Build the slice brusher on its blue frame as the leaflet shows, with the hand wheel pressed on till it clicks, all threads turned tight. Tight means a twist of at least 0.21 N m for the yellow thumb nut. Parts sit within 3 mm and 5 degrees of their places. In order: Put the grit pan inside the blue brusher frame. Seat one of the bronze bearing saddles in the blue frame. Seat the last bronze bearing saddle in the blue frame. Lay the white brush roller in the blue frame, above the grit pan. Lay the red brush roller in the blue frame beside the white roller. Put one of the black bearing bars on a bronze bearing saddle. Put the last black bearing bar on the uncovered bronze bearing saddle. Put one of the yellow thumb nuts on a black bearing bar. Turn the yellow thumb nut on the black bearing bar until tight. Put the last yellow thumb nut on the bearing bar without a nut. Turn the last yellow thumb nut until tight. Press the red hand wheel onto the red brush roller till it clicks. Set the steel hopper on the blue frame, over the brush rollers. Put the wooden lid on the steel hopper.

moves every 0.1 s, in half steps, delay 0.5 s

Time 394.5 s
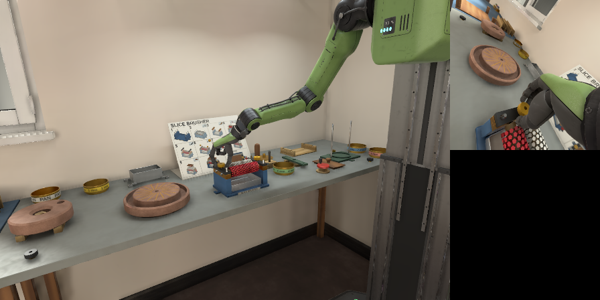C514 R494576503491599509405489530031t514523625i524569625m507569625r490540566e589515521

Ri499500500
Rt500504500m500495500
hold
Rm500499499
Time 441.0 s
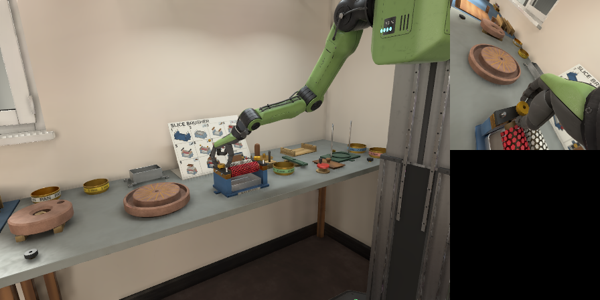C514 R495576504492599509405489530031t515524624i524570625m506570625r490540565e589515522

Rt500504500i500501500m500501500
Rt500503499i500497499m500498499
Rt501509497i499492498m500494498r500500498
Rt501514496i499489498m500490497r500500497
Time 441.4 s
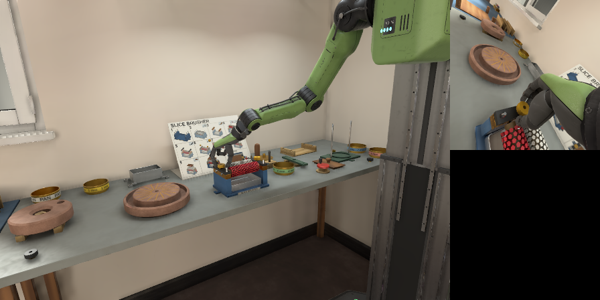C514 R495576504491599509405489530029t515525624i524569625m506569625r490540566e589515522

Rt501515496i498489497r500500497
R502498499498508499500r500500497
R498498501487546491500r500500497
R496498501477588483500r500500497
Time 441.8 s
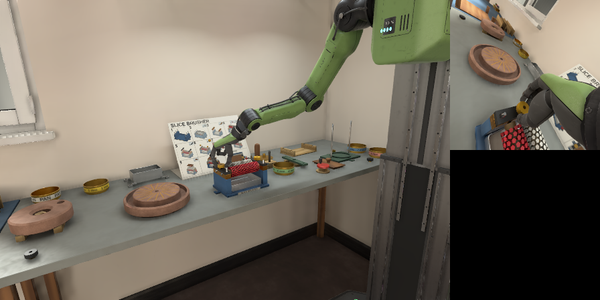C514 R495576504491599509405489530025t515528624i524569626m506569625r490540566e589515522

R495498504475612484500i499491498r500500497
R497498503478618487500
R499498502483618490500t503516495i499493498m499494498r500501497
R500498500489610491500
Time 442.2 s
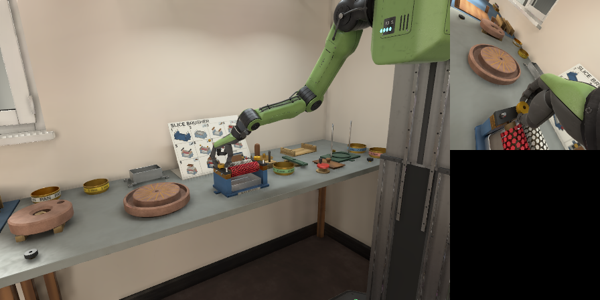C514 R494576504492599509406489532022t515529624i524567625m506567625r490540563e589515521

R499498498496570493500
R499498498499528496500t505517495r500501499
hold
hold
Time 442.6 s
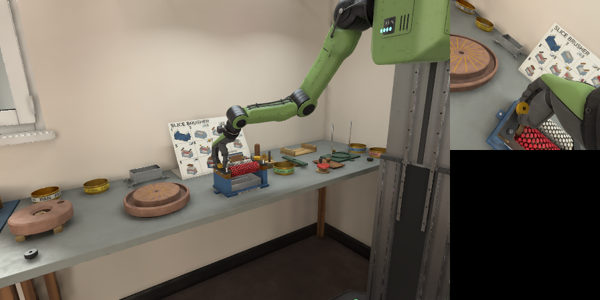C514 R494576504502600491459509591022t513528624i524565625m506565624r490540559e573519506

Rt503517495r500501499
hold
Rt501509498i499496500m500497500
Rt501500500i501500500m500499500r500499501
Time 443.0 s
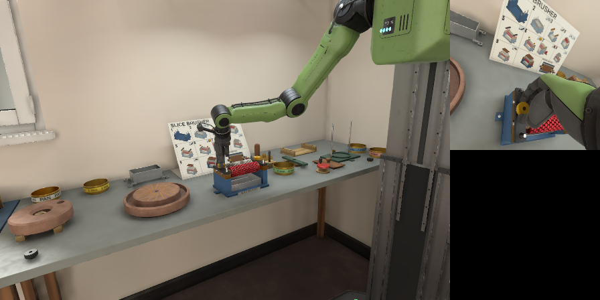C514 R494576504501599488499512599022t514528624i524565625m506566624r490541557e566517500

Rt500499500i500501500m500501500
Rt500498500i500503500m500503500
Rt500498500
Ri500502500
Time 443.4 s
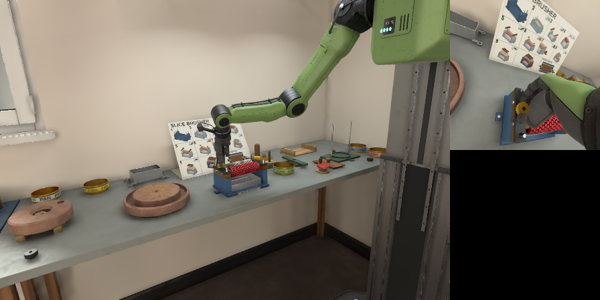C514 R494576504501599488499512599022t515528624i524566625m506565624r490543556e566517500

Ri500500499
Ri500499500
R502500499501476502500i500499500
R502500499504432505500
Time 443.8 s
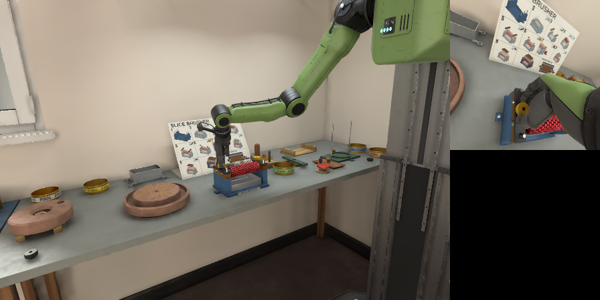C514 R494576504501599488499512599028t515525625i524568625m506568625r490542557e566517500

R504500499510396508500
R505500496517384510500
R505500496522382513500m500499500
R505502495528384517500
R505504495523408517500
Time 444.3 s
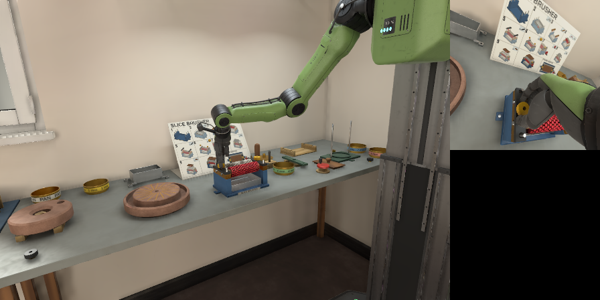C514 R494576504502599488494512599029t515524625i524568625m506569625r490542557e567517501

R505502495511452509500
hold
R499500498500500500500m500499499
R499500498m500499499
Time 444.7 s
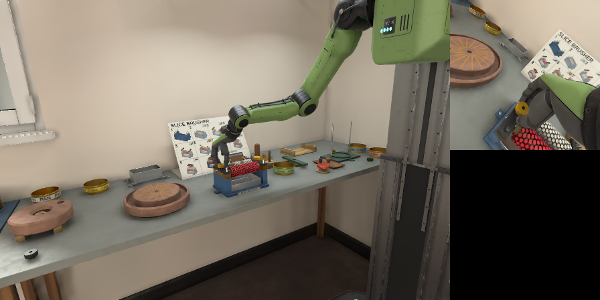C514 R494576504501600500425500566029t515524625i524568625m506568625r490542557e582518514

Ri499498499
Rt500506500i499501500m501501501r500499509
Rm501502501
Rt500506500i500501501
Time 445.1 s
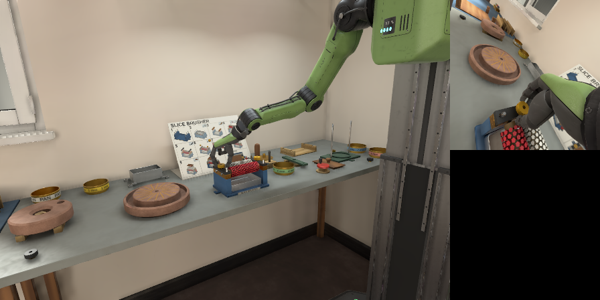C514 R495576504491599509405489530029t515524625i525569625m505568625r490542557e589515522

Rt500503499m500499500
Rt501509497i500496499m500495498r500500499
Rt502515495i499493498m500492497r500500497
R498500501495518497500t502517495i499492498m500491497
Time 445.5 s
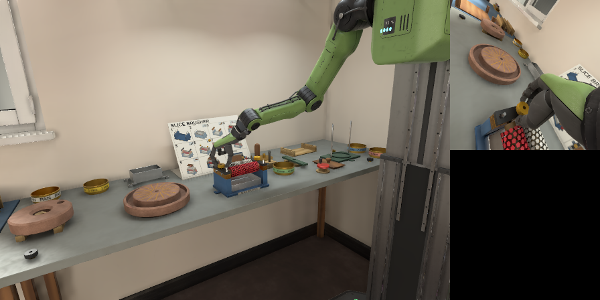C514 R495576504492599509405489530028t515525625i524569625m506568625r490541559e589515522

R496500499487548491500r500500497
R494498500482572486500r500500497
R494498502480580487500
R497498503483582490500i499495499r500500497
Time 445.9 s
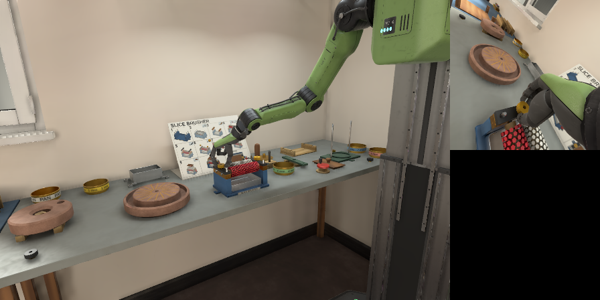C514 R495576504492599509405489530024t515530624i524569625m506569625r490541564e589515522

R499500502485582492500
R498500501490566494500t505517495m499493498r500501497
R500500500495534497500
R500500500499510498500
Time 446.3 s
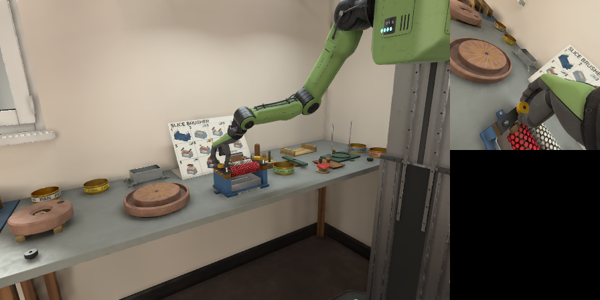C514 R494576503500600501422499562022t513530624i524567625m507568625r490541561e584518516

Rt507517495r500501499
hold
Rt503509498i499498499m500497499
Rt499500500i500499500m500501500r500499501
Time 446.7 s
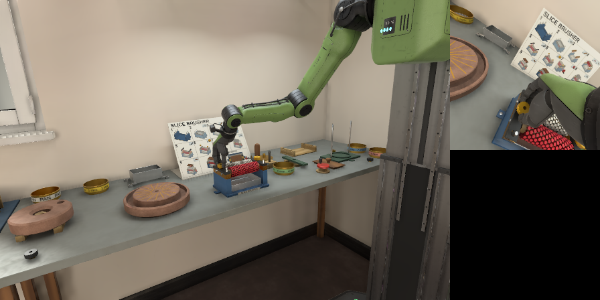C514 R494576503502600491461509592022t512530624i524567625m506568624r490541557e575519507

Rt499499500i500501500m500502500
Rt500498500i500503500m500503500
hold
Rm500501500
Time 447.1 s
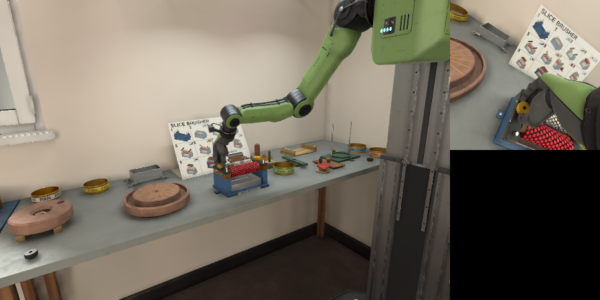C514 R494576503503600491462510592023t513530624i524567625m506568624r490542556e574519506

Ri500499500m500498500
Rt501497499r500500501
R502498499502482501500t502497500m500499501r500499505
R502498499507452504500t502497500r500499506
R504500499512428507500
R503502497515420508500i500500501
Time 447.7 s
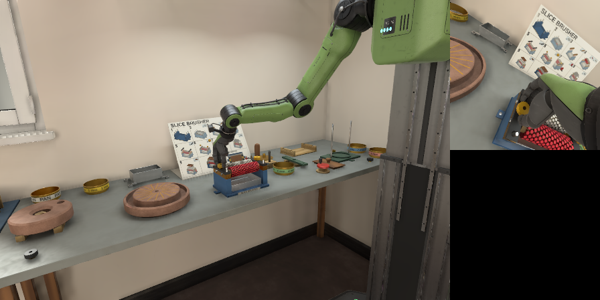C514 R494576504503600491463510592028t512527624i524570625m506571624r490541557e574519506

R503500497518418512500i500501501r500500502
R505502496520418513500r500500501
R505502496516436512500r500500501
R503502497508468506500m501501500r500500501
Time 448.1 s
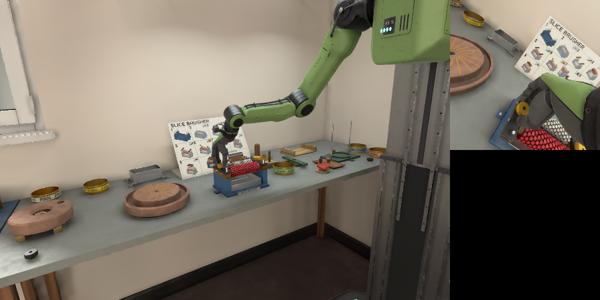C514 R494576504502600496437504578030t514524624i524569625m506569625r490540563e579519511

hold
R499500498500500500500
hold
Rt501505500i499494500m500495500r500500501
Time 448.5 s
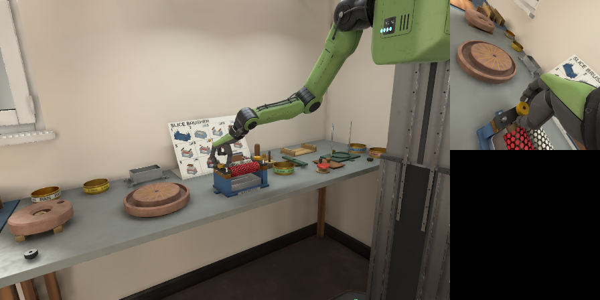C514 R495576504493599509406490534030t514524624i524570626m506569625r490540564e588516521

hold
Ri500498500m500499500
Rt500499500i500497499m500498499
Rt501509498i499492498m499494498r500500499
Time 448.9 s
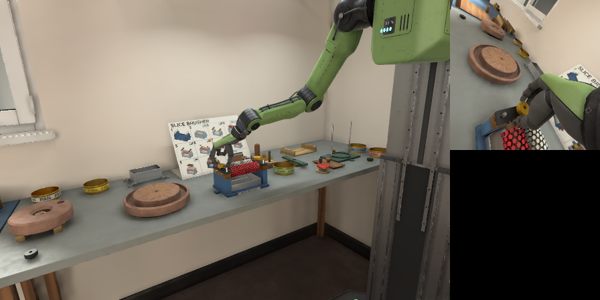C514 R495576504492599509405489530031t515524624i524570626m507570625r490540565e589515521

Rt502518494i498488496m499489496r500500497
Rt502525491i498484495m499486494
Rr500500497
Rt502523492m500487495r500500497
hold
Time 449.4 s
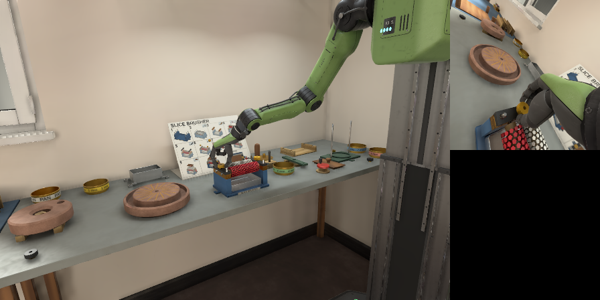C514 R494576504492599509405489530026t515527624i524568626m507568626r490540566e589515521

Rr500500497
hold
Rt503523492r500501497
R502498499498508499500
R500498500495520495500
R498500501492530494500r500501498
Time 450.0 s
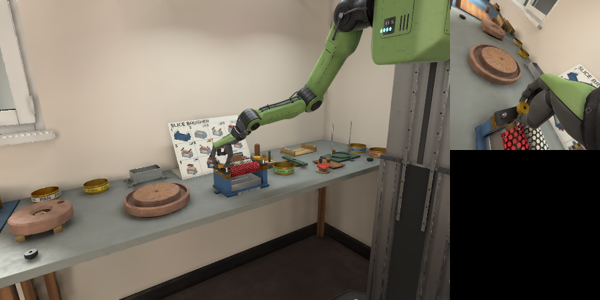C514 R494576504492599509405489530022t514530624i525566625m507567625r490540560e589515521

R500498500492534494500
R501498502492534494500
R501500502492532494500t506523492i497487496r500501499
R502498501495524495500
R502498501497514497500
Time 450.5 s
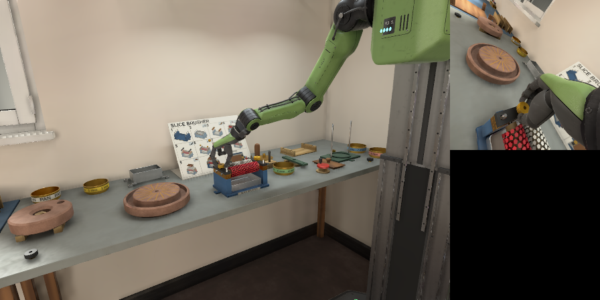C514 R494576503494600507408492538022t514529624i525565625m507567625r490541557e587517519

hold
Rt508524492
R504500501500500500500
hold
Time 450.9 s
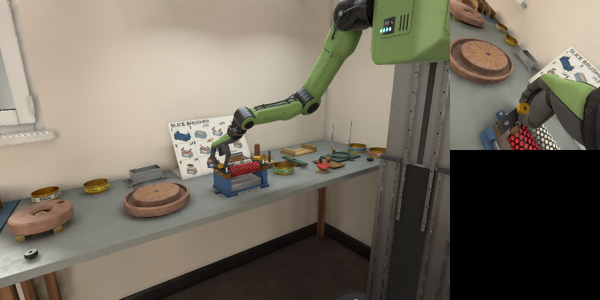C514 R494576503499600503417497556021t512529624i525564625m507567625r490542556e584518516

hold
R502500499498510499500
R502500499497518497500
R502500501495520497500
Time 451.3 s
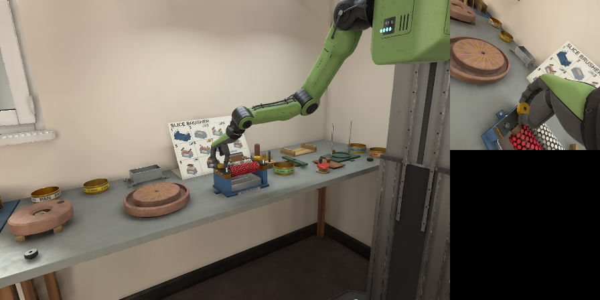C514 R494576503500600502421499561021t513529624i525564625m507567625r490543555e583518515

R502500501495520497500t508524491
R502500501495522497500
R502500501495522497500
R502500499495522497500
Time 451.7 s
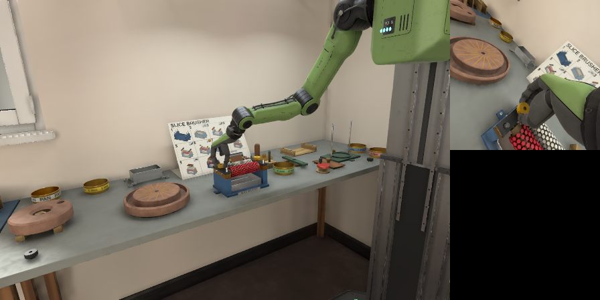C514 R494576503500600501422499562021t513529624i525564625m507567625r490543555e583518515

R502500499495524497500
R502500501495530495500
R502500501495538495500t509524491
R502500501495542495500
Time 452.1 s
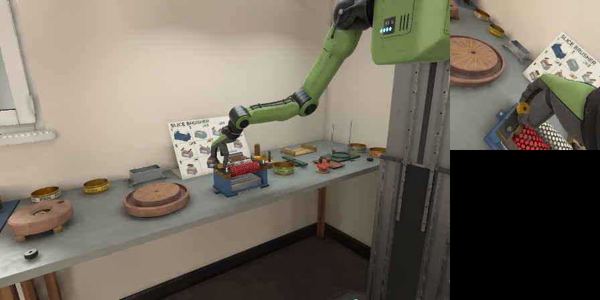C514 R494576503501600498431503573021t514529624i525564625m507567625r490543555e580518512

R502500501495544495500
R502500501495544495500
R502500499497540497500
R504500499497526497500
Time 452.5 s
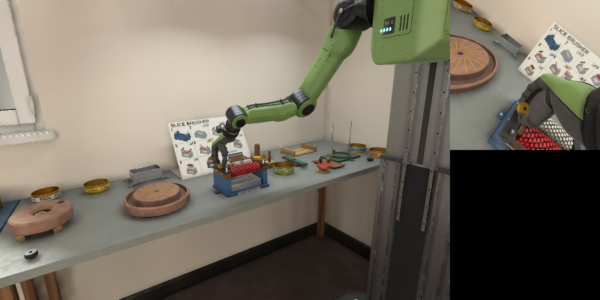C514 R494576503502600493447507585021t514529624i525564625m507567625r490543555e576519509

R504500499499512498500
Rt511525491
hold
hold
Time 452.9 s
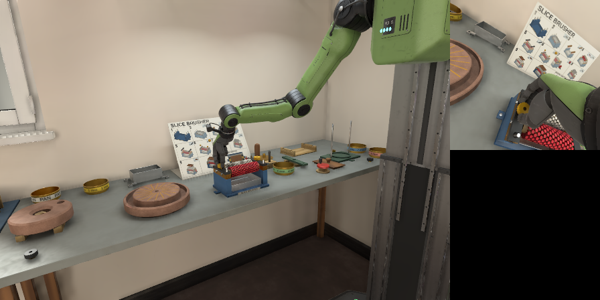C514 R493576504502599490471511595021t514529624i525563625m507567625r490543555e572518505

R502498499500500500500
Rt512525490
hold
hold
Rt507516495i498493498m499492497
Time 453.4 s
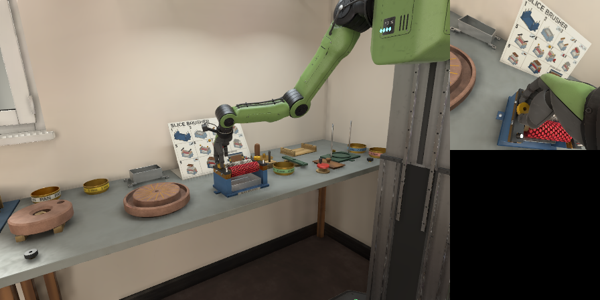C514 R493576504502599488481512597021t513529624i525563625m507567625r490543555e570518503

Rt501503500i500499500m500499500
Rt494498500i500502500m500501500
Rt495497500i500503500m500502500
Rt496496500i500504500m500503500
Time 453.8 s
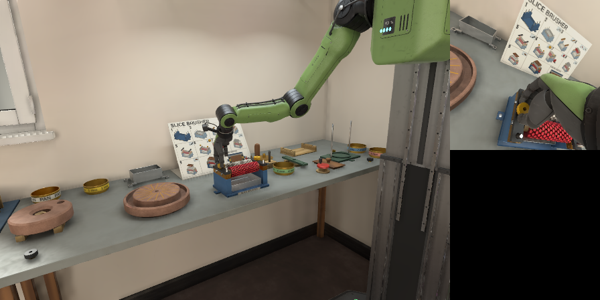C514 R493576504502599489480511597021t514529624i525563625m507567625r490543555e570518503

Rt498497500i500503500m500503500
Ri500502500m500501500
Rm500499500
R500500500500486500500t500499500r500499503
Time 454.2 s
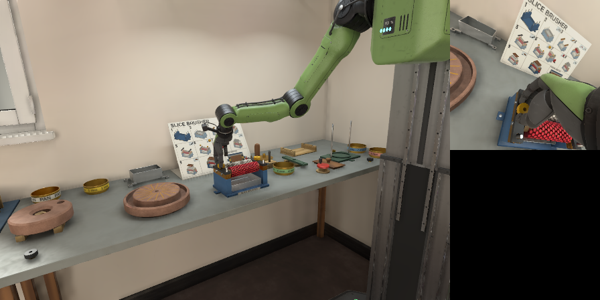C514 R493576504502599489481512597024t516527624i525565625m507569625r490543555e570518503

R501500498505450503500t501499500i499501500r500499505
R503500497510418506500t501500500m499500500r500499505
R506500498515402508500t501500500i499501500r500499506
R505502496520400511500r500499505
R503502497523400515500r500499504
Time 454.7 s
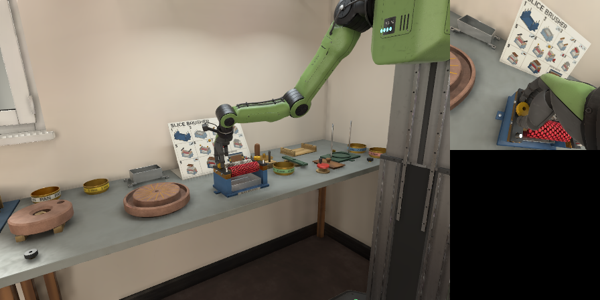C514 R494576504502599489481512597031t513524624i525569625m507571625r490543555e570518503

R505502495521414515500
R503502497511450511500
Rr500500501
R499500498500500500500
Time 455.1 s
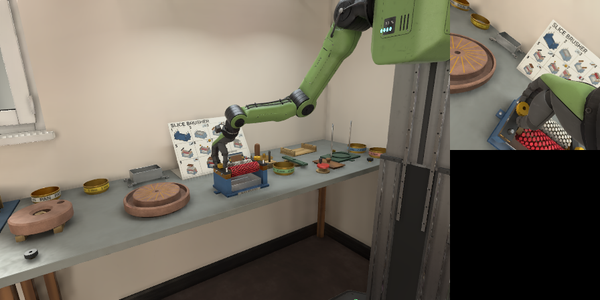C514 R494576504502600499430502571032t514523624i524570625m506570625r490541562e582518514

R499500498
hold
Rt500504500i500495500m500495500
hold
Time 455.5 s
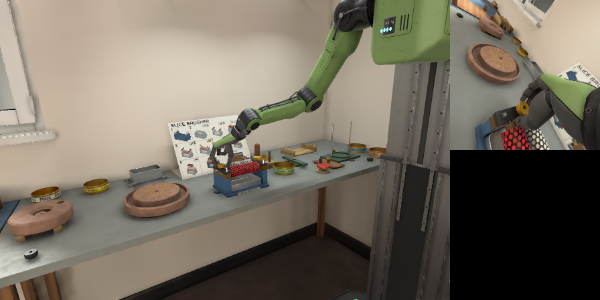C514 R495576504492599509405489530031t515524624i524570625m506570625r490540565e589515521

Rt500504500i500498500m500495500
Rt500504500i499501499m500500499
Rt501503499i499497499m500497498
Rt501512497i499491498m500492497r500500498
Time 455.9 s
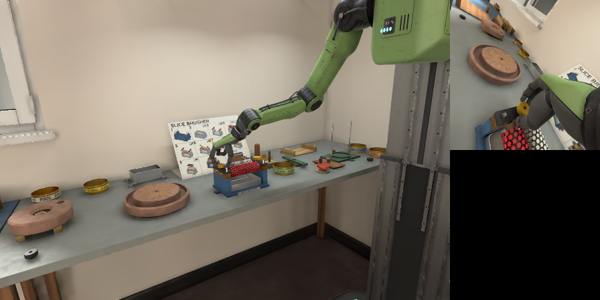C514 R494576504492599509405489530031t515524624i524570625m506570625r490540566e589515521

Rt502520494i499486497m500487496r500500497
Rt502523492i498485496m499486495
Rt503523492r500500497
Rr500500497
hold
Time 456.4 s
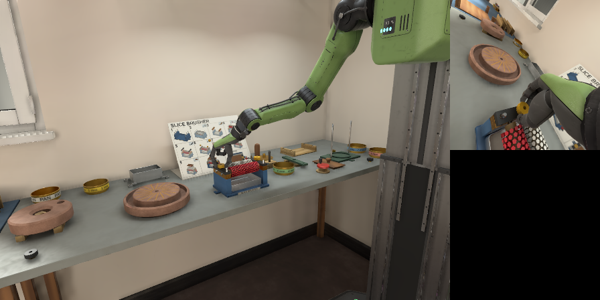C514 R494576504492599509405489530024t515529624i524568625m506568625r490541566e589515521

Rm500486495r500500497
hold
R502500499498506499500
R500500500495518497500r500501498
